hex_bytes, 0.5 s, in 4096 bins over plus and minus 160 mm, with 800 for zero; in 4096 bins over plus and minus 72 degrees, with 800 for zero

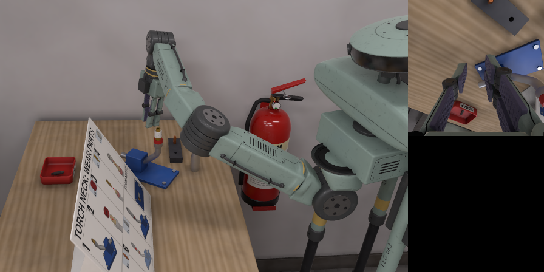R -128 732 1236, -13 99 -5, 64 4 -77, 27. Base. Camera 863, 3 54 84, 100 -6 0

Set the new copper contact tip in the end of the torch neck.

BB58F297C7BC89E74ABFF800800800
